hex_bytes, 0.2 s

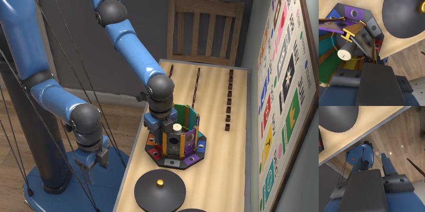R -186 873 639, 0 100 0, -50 0 -86, 54. L 0 903 789, 0 100 0, -82 0 -57, 6. Base. Camera 989, 0 69 72, 100 0 0

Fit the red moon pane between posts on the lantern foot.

8008008008008008006C680B8048308007F3800CF5800800800
